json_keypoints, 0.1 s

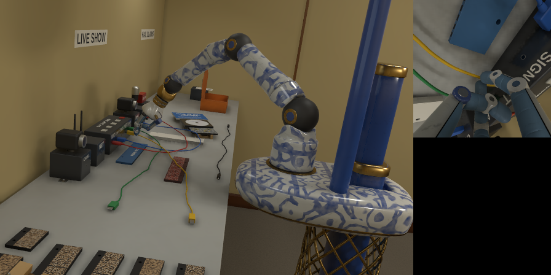R 647 -320 45, 50 0 -86, 86 1 50, 13, tips 0 28 102, 8 1 146, -7 2 145. Base. Camera 248 1265 508, 7 -96 -27, -99 -11 12
{"arm": {"points": [586.7, -319.6, 148.7, 632.7, -319.8, 36.6, 661.2, -319.6, 53.2], "thumb": [0.0, 28.4, 102.2], "index": [8.2, 1.0, 145.6], "middle": [-6.7, 1.7, 145.5]}, "base": [0.0, 0.0, 0.000]}

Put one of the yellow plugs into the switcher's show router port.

{"arm": {"points": [598.1, -318.3, 148.4, 645.0, -318.6, 36.9, 672.0, -318.4, 52.6], "index": [-0.8, 6.0, 144.5], "middle": [-1.7, 6.7, 144.5]}, "base": [-0.2, 0.0, -0.001]}
